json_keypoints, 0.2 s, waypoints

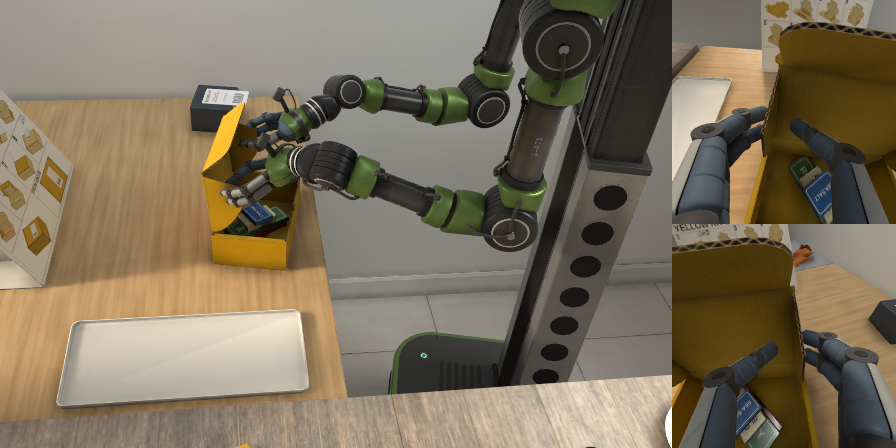R 633 -1 187, 89 0 -45, 0 -100 0, 24, tips 0 -15 146, 12 26 147, -12 26 147. L 628 178 189, 87 14 -48, 16 -99 0, 23, tips 0 15 145, 12 -25 147, -12 -26 147. Base. Camera 325 1341 1096, 6 -77 -64, -99 -12 5
{"right": {"points": [526.5, -0.5, 241.4, 633.4, 21.4, 186.8, 633.4, -22.7, 186.8], "thumb": [0.0, -15.2, 145.6], "index": [11.5, 26.2, 147.0], "middle": [-11.5, 25.8, 147.1]}, "left": {"points": [523.7, 161.0, 246.2, 631.3, 156.6, 189.0, 624.3, 199.3, 188.9], "thumb": [0.0, 15.1, 145.4], "index": [11.5, -25.0, 146.9], "middle": [-11.5, -25.7, 147.0]}, "base": [0.0, 0.0, 0.000]}

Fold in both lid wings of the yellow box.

{"right": {"points": [530.7, -3.0, 243.8, 637.2, 14.4, 188.0, 636.5, -24.2, 187.9], "thumb": [0.0, -10.2, 145.6], "index": [11.5, 25.2, 146.8], "middle": [-11.5, 24.7, 146.7]}, "left": {"points": [525.1, 169.6, 246.5, 632.1, 164.2, 189.1, 627.2, 201.7, 189.0], "thumb": [0.0, 10.1, 145.4], "index": [11.5, -24.2, 146.8], "middle": [-11.5, -24.1, 146.9]}, "base": [0.1, 0.0, 0.000]}
